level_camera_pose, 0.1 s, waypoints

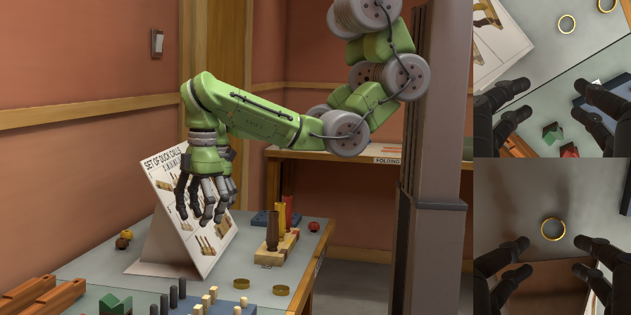R -53 418 1729, -1 100 -6, 96 0 -26, 48, tips 18 -32 146, 18 32 146, -18 31 147, -18 -32 146. L -67 312 1197, 0 100 0, 65 0 -76, 48, tips 19 32 146, 18 -32 147, -18 -32 147, -18 31 147. Base. Camera 1301, 0 15 99, 100 -3 0
R487605682499600494596500474048t500500500i500500500m500500500r500500500 L483578549500600500565500424048t500500500i500500500m500500500r500500500 B500500500

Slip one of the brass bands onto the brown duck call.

R487606682498600495596500474048r500501500 L483578549500600500565500424049i500499500m500501500
